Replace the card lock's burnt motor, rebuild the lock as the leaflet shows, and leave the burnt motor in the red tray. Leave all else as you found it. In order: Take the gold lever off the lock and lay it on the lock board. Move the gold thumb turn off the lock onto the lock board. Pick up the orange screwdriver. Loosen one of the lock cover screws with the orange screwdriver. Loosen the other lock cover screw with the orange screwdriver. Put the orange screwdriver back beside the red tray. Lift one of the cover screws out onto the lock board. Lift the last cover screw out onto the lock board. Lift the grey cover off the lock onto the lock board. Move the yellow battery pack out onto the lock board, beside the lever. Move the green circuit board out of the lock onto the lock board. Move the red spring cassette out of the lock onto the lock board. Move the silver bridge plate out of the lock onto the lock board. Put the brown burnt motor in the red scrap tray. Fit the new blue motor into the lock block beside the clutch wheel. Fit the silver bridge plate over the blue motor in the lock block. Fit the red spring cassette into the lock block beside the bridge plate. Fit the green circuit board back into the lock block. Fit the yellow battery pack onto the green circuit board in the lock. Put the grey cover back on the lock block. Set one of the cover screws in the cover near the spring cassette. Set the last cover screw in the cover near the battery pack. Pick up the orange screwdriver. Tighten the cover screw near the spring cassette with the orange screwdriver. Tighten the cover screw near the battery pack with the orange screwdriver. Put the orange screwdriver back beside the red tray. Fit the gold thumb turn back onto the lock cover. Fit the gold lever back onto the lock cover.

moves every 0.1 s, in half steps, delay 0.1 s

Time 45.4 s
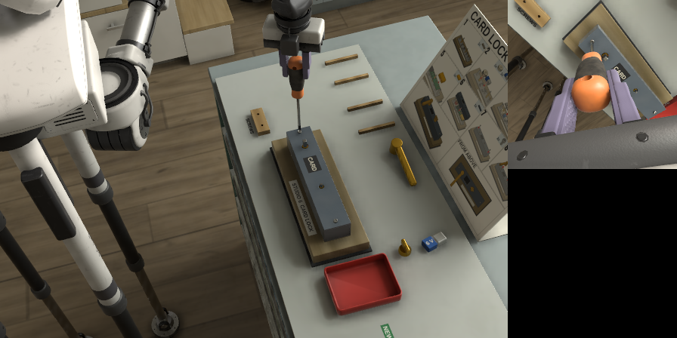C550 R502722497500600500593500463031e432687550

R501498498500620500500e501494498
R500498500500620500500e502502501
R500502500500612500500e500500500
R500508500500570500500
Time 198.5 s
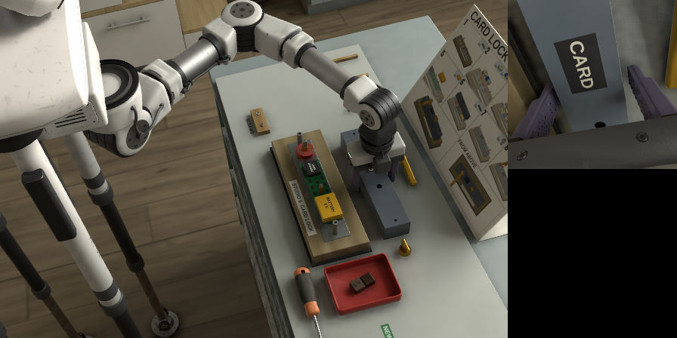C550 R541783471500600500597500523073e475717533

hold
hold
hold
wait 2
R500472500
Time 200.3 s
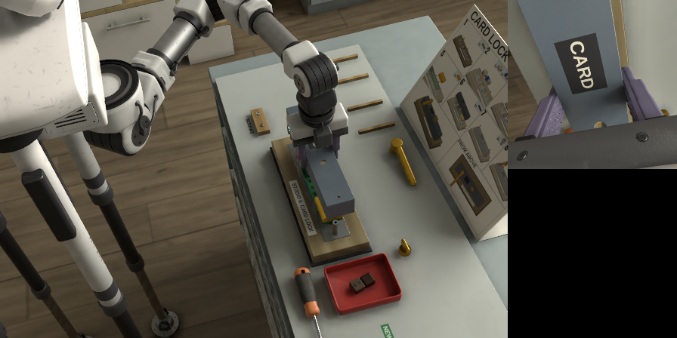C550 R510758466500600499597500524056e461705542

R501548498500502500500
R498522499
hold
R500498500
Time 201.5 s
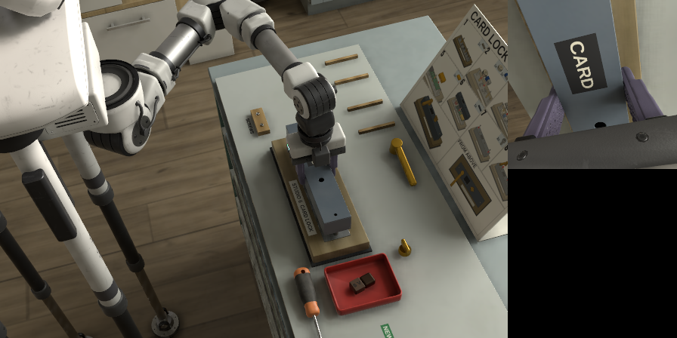C550 R510768466500600500597500523056e461708543

R500508500
R500508500500500500500
R498508499
R498508499
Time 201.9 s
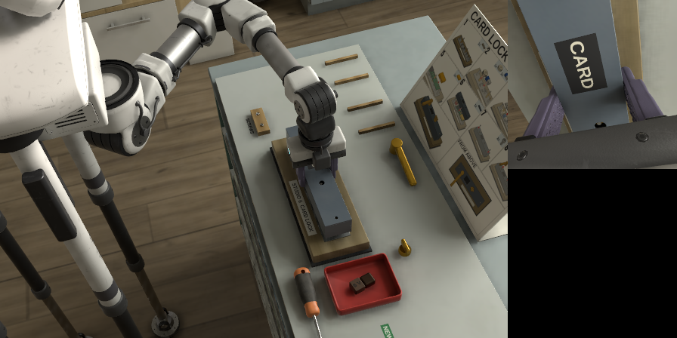C550 R510771466500600500597500523056e462710542

R500508500
R500510500
R500510500
R500508500
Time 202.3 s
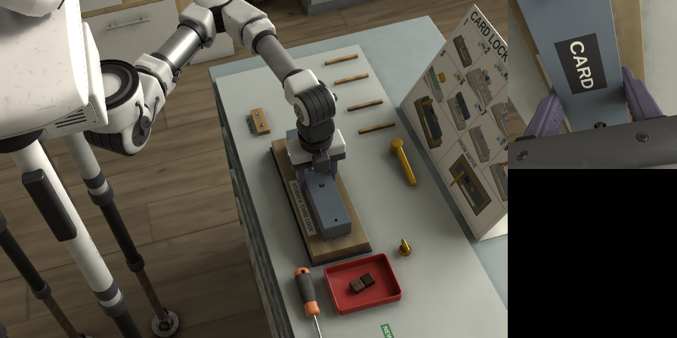C550 R510773466500600500597500523056e462710543

R500504500
R500498500
hold
hold
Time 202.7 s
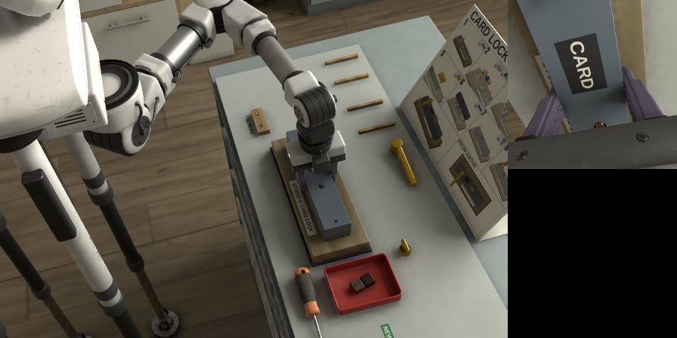C550 R510773466500600500597500523056e462711542

hold
hold
hold
R500500500500500500516
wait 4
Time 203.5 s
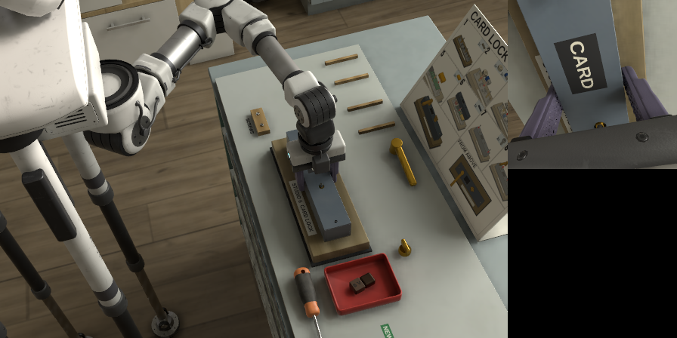C550 R510773466500600500597500523072e462711542

hold
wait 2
R500466500
R498432506500500500491
R485424531
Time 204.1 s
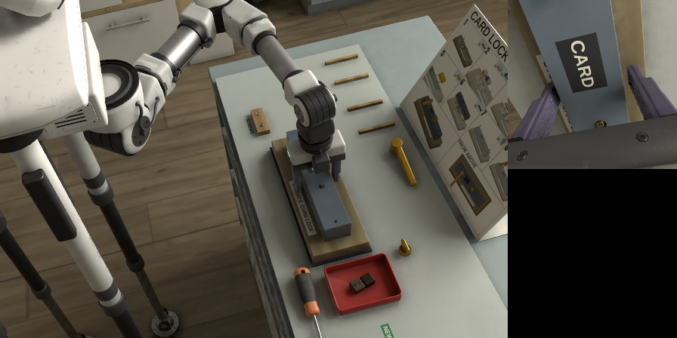C550 R510769466500600500597500523072e461707543

R471438558500500500479
R460468582
R453498595499500502483
R449516600e385528540
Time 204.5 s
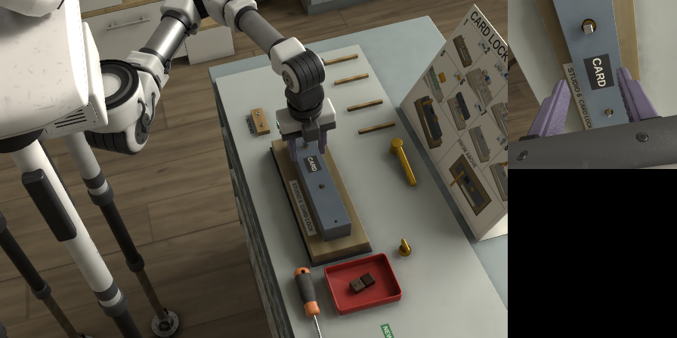C550 R503758479501600500597499523044e443705551

R449524600499498502489
R452530599
R452536597500500500495
R453540595
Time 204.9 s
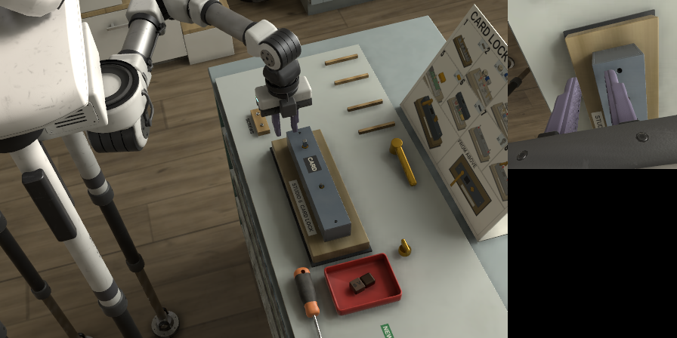C550 R492764501500600499597500524022e417711556

R453540595
R453540595
R456538591
R464532575
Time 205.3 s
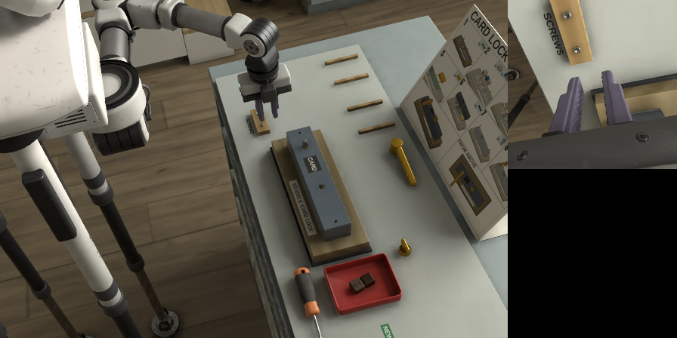C550 R482773521500600499597500524022e396716554

R472524556
R485512531e475514493
Re492512498
R500500500
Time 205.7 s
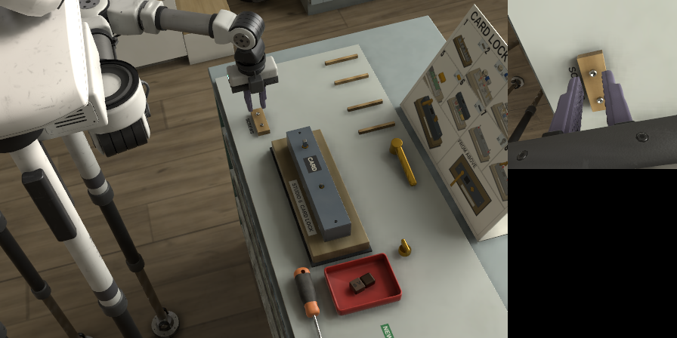C550 R477777531500600499597500524022e389719552

hold
R500502500
R500514500
R501526498
